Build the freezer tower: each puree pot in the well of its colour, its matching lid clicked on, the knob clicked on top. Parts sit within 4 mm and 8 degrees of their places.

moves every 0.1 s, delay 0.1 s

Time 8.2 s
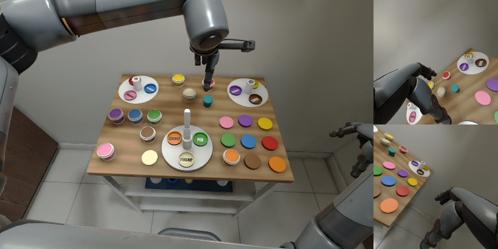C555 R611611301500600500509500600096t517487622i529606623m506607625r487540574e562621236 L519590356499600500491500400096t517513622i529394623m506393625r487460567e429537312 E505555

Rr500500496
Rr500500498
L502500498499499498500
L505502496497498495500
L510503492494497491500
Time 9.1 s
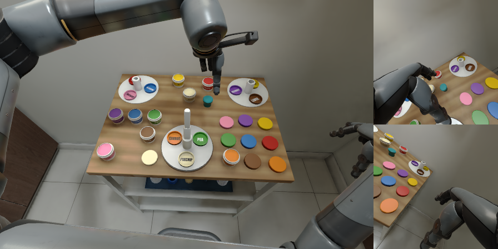C555 R611611301500600500509500600096t517487622i529606623m506607625r487540567e562621236 L526590351520597488497488401096t517513622i529394623m506393625r487460567e428540312 E505555

L528492481478487471500e493516498
L528485482474484469500e491517497
L528477485469481467500e493519497
L525471489465478465500e490521495
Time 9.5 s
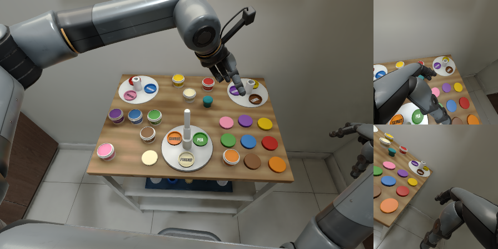C555 R611611301500600500509500600096t517487622i529606623m506607625r487540567e562621236 L539586342561573468505457410096t517513622i529394623m506393625r487460567e425546311 E505555

L520464495461476465500e490522494
L514459502457475465500e490523493
L506457509453475465500e490524492
L497458515451477466500e487523490
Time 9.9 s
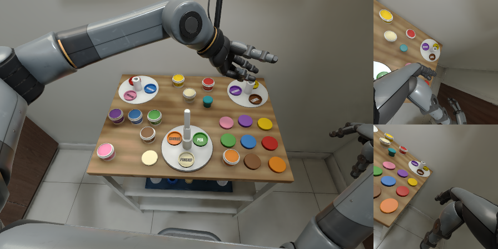C555 R611611301500600500509500600096t517487622i529606623m506607625r487540567e562621236 L550569340595512473497413450096t517513622i529394623m506393625r487460567e422555309 E505555

L489462519449479467500e487522489
L483468521448481469500e487521488
L479474520448485472500e487520487
L477481518450488474500e487517487
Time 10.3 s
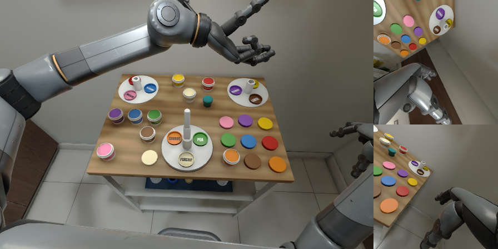C555 R611611301500600500509500600096t517487622i529606623m506607625r487540567e562621236 L546551350590460518458411515096t517513622i529394623m506393625r487460567e416563304 E505555

L476487515452491476500e486515486
L476493513453493478500e487514486
L477499511455494480500e487512486
L478504511456494482500e487509487
